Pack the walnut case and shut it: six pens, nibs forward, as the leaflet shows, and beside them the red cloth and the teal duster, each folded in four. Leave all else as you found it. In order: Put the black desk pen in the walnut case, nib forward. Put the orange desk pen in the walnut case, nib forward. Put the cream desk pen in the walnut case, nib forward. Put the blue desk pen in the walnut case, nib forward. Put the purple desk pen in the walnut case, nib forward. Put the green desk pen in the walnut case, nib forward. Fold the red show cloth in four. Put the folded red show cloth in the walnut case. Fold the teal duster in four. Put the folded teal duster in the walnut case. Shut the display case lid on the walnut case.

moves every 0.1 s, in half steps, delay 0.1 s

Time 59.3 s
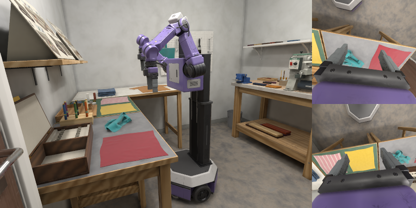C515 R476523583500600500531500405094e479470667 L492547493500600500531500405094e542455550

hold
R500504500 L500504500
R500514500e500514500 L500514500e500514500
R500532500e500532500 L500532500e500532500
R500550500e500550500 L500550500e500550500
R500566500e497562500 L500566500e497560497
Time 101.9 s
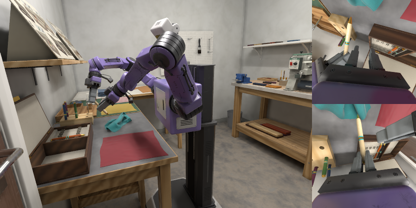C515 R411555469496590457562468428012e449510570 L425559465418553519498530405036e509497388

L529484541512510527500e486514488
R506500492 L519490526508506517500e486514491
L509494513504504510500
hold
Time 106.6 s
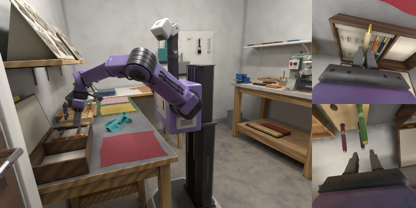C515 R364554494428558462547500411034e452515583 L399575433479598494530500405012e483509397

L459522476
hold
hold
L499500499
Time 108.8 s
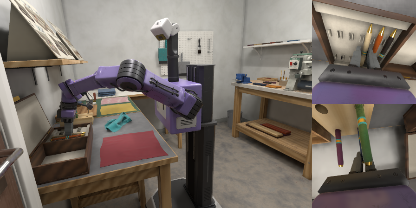C515 R356565490427557462546500411012e446518576 L393584431483598494530500405017e477515398

R500498500 L500500497
R500486500 L500486500
R500470500e504498504 L501466501
R500444500 L511440512498500504500
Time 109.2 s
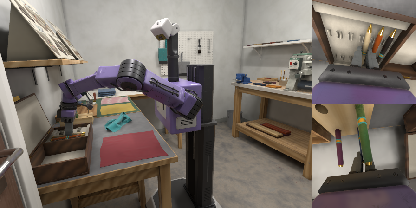C515 R356563489427557462546500411012e446517576 L393583430483598494530500405017e478515398

R506426497 L526420525498500510500e533460497
R529426484 L550420549496500520500e553442492
R558440469500498497500 L571430568496502528500e570434487
R587464456502494487500 L581444580500504538500e580432484
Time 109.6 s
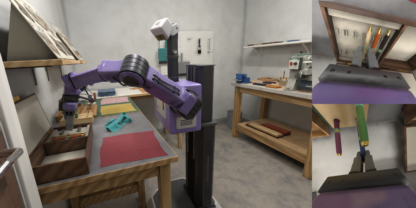C515 R357555489428557462546500411012e448515576 L397573434478597493530500405017e484507398

R603484452502488476500 L580456581502508544506e584440480
R607500454506484465500 L572466578508512547500
R607508456505480458500 L563472572512514549500
R605510458506478454500 L555476566514516547500
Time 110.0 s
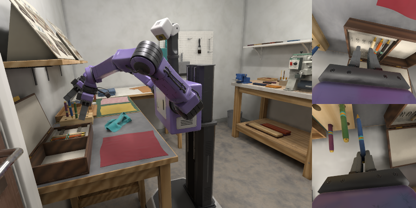C515 R371552482436566460550496414012e450511576 L408566446457590495526507404023e496499395

R605510461506478454500 L552478563516516547506
R605510461506478454500e492500486 L551478562516516547500e560478483
R606508462506478454500e488502484 L551480559516516547503e549490477
R605508463505478452500 L551480559516518547500e535502470
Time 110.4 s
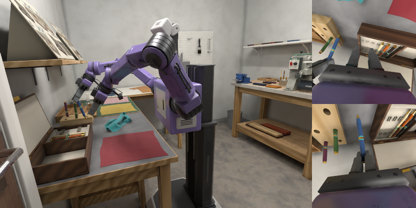C515 R389553476460581456558485420012e450511574 L417562457434574506514521403032e506495393

R604508462505478452500 L551478559516518547500e520512465
R602508463506478454500 L551478559515518546500e511514471
R598506465505480455500 L549478556515516543504
R580504472504484463500 L540480547514514536500
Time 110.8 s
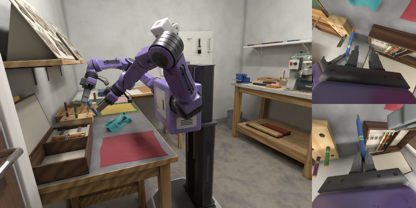C515 R402554471482588456561475425012e448511570 L423560464420558516501528404036e508497388

R560504480504488472500 L531484537512512527500
R537502487502492482500 L519490523508508517500
L509494513504504510500
R509500498
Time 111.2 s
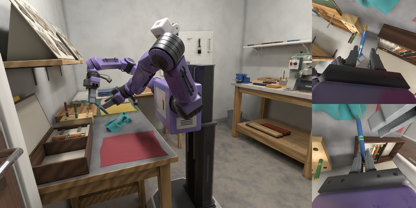C515 R411555468498590457561467428012e447511568 L428557469414545524491533406036e508498387

L501498501
hold
hold
hold
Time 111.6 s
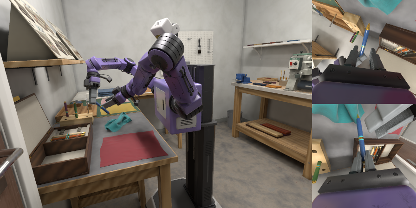C515 R412555468499590457561466429012e447511568 L428557470414544524491533406036e508498387

hold
L496502501
L490506504
L477512507499502501500
L468516510
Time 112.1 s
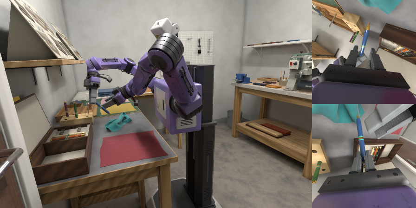C515 R412555468499590457561466429012e447511568 L427558470414544524490533406036e507498388

L461518514497502503500
L458520514497502503500
L465518513
L473514509497502503500
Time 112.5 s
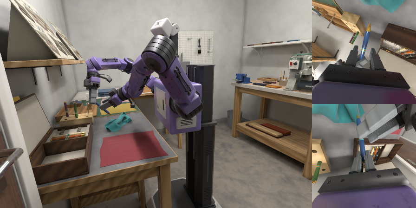C515 R412555468499590457561466429012e447511568 L421561472413544525489532406036e501499390

hold
L491504502
hold
L499500501500500500470
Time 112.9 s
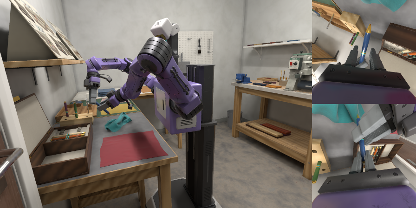C515 R412555468499590457561466429012e447511568 L419562473413543525489531406036e499500391

hold
hold
hold
R500500500500500500518
hold
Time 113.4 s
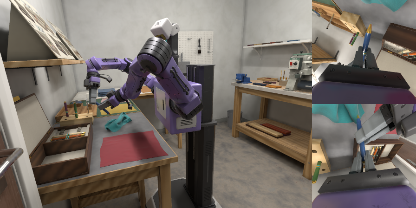C515 R412555468499590457561466429012e447511568 L419562473413543525488531406012e499500391

hold
hold
R500496503
R498478515
R493456534500500503500 L500500497
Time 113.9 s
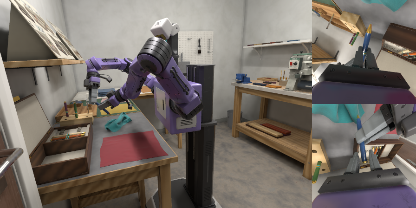C515 R412555468499590457561466429030e447511568 L419562473413543525489531406012e499500391

R472446555500504511500 L497502494499498496500
R446450574498510521500e525502553 L493504487496496490500
R419472580496516531500e522512559 L486508472493492477500
R399494582495518539500e517522563 L479512459490488466500
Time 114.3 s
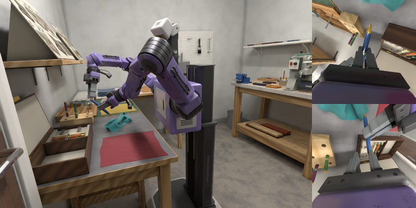C515 R404547479488589456561472426030e450510575 L418563470415549522493530405012e500499392

R388510579495520545500e516528559 L474516448488484457500
R383518577495520548500e513530556 L471516442486484453500
R384520574495522548500e513534553 L471516442488482451500
R382520576494522549500 L473518441487482450500
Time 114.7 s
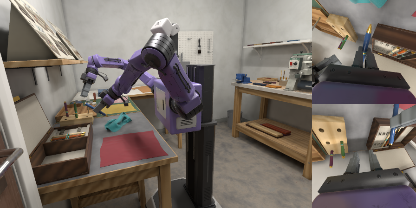C515 R389549489466583456559482421030e452515583 L414565463426566513505524403012e502496394

R382520576494522549500 L473518441487482450500
R382520576494522549500 L473518441485484448500
R386518574494520546500 L471518439487484447500
R394516570495520545504 L469520439487484447500
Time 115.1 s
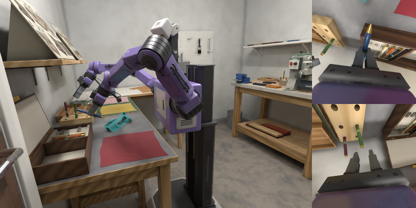C515 R370552501440569458552494415033e454520589 L409568453447585500521513403012e497498396

R413514559496516537500 L460524436490484447500e436536518
R434510544496512528500e498524515 L449530433491486449500
R459506527498508518500e498518510 L432540432495490453500
L418546434499494457500
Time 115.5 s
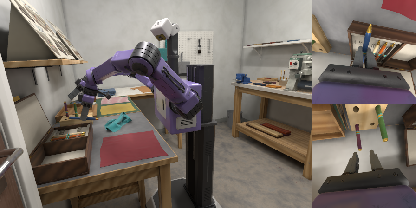C515 R360554507429559461548499412034e454523592 L403571444469595494529503404012e487504399

L422544447501496469500
L435536459502498479500
L459522476
L479510486502500496500
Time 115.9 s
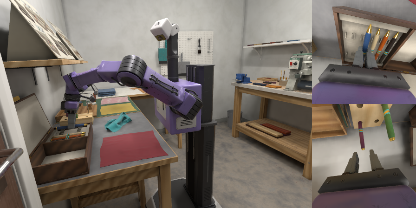C515 R359554508428557462547500412034e454524592 L393577437483598494530500405012e477513403

hold
hold
hold
hold
R497504497 L500512500
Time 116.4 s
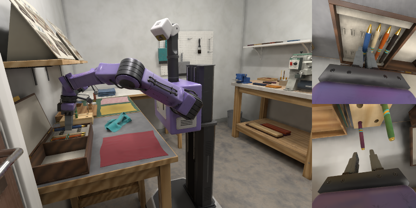C515 R359554508427557462547500412034e454524592 L392578436484599495530500405012e476514403

R492512494 L500522500
R482524489 L500532500
R472538485 L499534501
R467546482 L499528501
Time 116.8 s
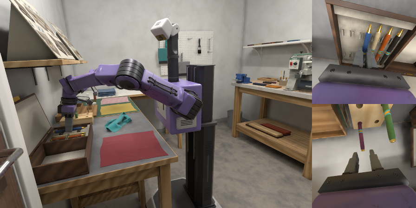C515 R357557507428557462547500411034e452524591 L392581436484599495530500405012e475515403

R465548480 L500520500
R471540483 L500512500
R478532488
hold
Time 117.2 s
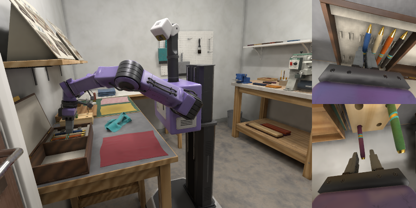C515 R352564504428558462547500412034e449525587 L391584437484598495530500405012e475516403

hold
hold
R500502500500500500472 L501502499500500500510
L501502499500500500505
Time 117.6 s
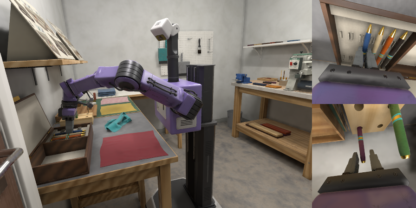C515 R351564504428557462547500412026e448525586 L391584437484598495530500405014e475516403

R500500500
hold
R499498499 L499498499
R499484499 L500486500
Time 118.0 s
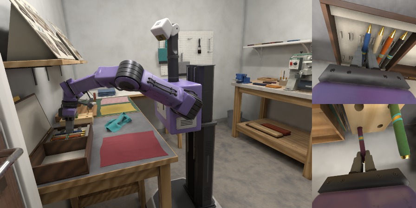C515 R351564504428557462547500412012e448525586 L392584437484599495530500405017e475516403

R499466499 L501466501e504492499
R500438500e506488500 L511440509498500504500e519474497
R508420503 L527420521497500511500e533456494
R542424513 L553420541495500521500e557436488
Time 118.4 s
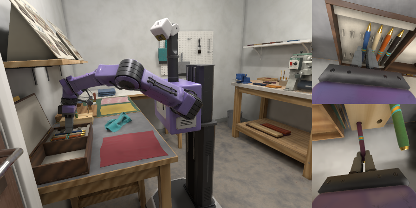C515 R351558503428558462547500412012e449523586 L393578437482598494530500405017e477513403

R584444523 L575430558496502531500e576424485
R622466524500498494500 L586444567498504540500e587424477
R643484510502494487500 L586454570502508544506e589434473
R640496478504488475500 L575464564508512547500
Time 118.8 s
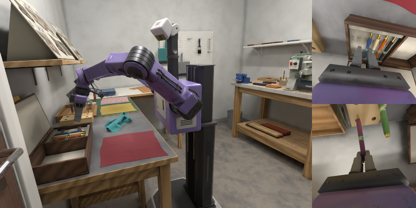C515 R368550507429559461548499412012e456523594 L405567448462592493528504404023e488502400

R626508442504482463500 L565472559512514549500
R611514414506480454500 L557478553514516547500
R605514401506478451500 L556480552516516547506
R601514397507476448500 L554480550516516547500e566476477
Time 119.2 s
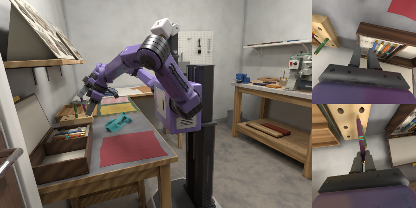C515 R383552497445572458554492416012e457518592 L412564455443582501520515403029e500496396

R601512397507476448500e466464428 L554480550518518546500e556488473
R599510395507476448500e462470423 L554480550516518545500e540502466
R599510395507476448500 L553478549516518545500e524514459
R596510398506476451500 L553478549515518546500e509524457
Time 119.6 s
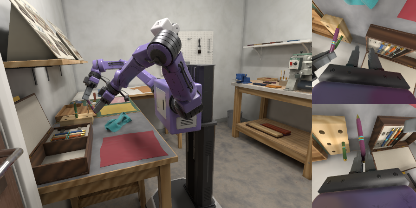C515 R399554481474586456560478423012e452513581 L421561463424563514505527404029e508495392

R592508405505478452500 L549476547516516545507e502524463
R577506421503482462500 L542480540513514537500
R558504442503486470500 L531484531510510529500
R535502465 L520490519
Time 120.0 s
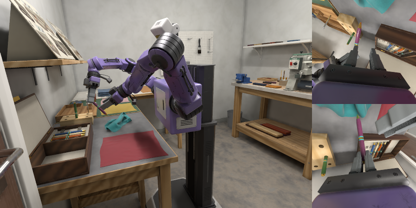C515 R410555469495590457562468428012e448511570 L427558468415547523493532406036e508498387

L511494512504504510500
hold
hold
hold
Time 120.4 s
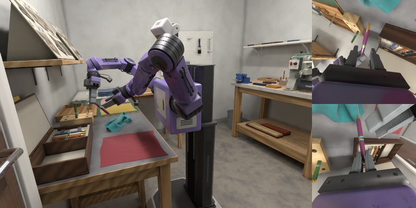C515 R412555468498590457562467429012e447511568 L428557469414544524491533406036e508498387

R500500500
hold
L496502501
L489506502
L479512506
L467518508499500501500
